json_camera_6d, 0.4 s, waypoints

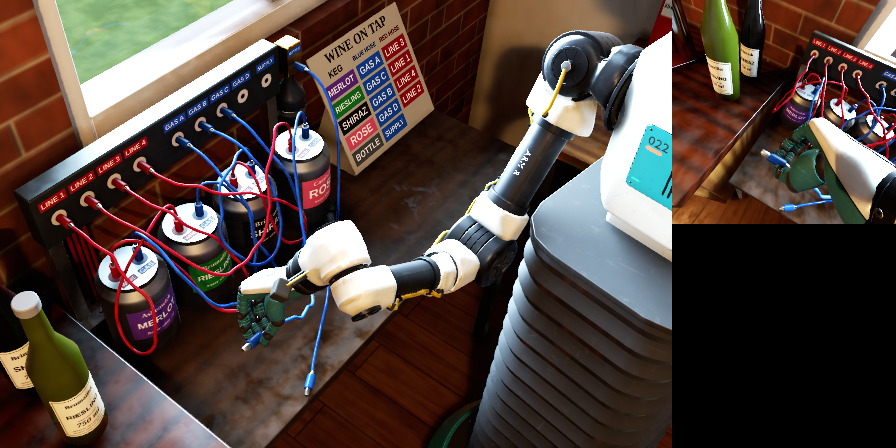R -120 172 1132, -14 87 48, -83 -37 42, 9, tips 15 35 124, 21 60 126, 4 59 125, -13 55 122, -28 55 109. Base. Camera 1187, 1 -69 -72
{"arm": {"position": [-0.120, 0.172, 1.132], "rotation": [-0.544, 0.333, -0.770, -0.827, -0.369, 0.424], "gripper": 0.009, "thumb": [0.015, 0.035, 0.124], "index": [0.021, 0.060, 0.126], "middle": [0.004, 0.059, 0.125], "ring": [-0.013, 0.055, 0.122], "little": [-0.028, 0.055, 0.109]}, "base": [0.000, 0.000, 0.000]}

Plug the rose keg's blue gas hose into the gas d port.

{"arm": {"position": [-0.088, 0.107, 1.084], "rotation": [-0.623, 0.171, -0.763, -0.755, -0.386, 0.530], "gripper": 0.000, "thumb": [0.018, 0.062, 0.112], "index": [0.020, 0.042, 0.119], "middle": [0.005, 0.052, 0.122], "ring": [-0.012, 0.051, 0.120], "little": [-0.028, 0.055, 0.109]}, "base": [0.000, 0.000, 0.001]}
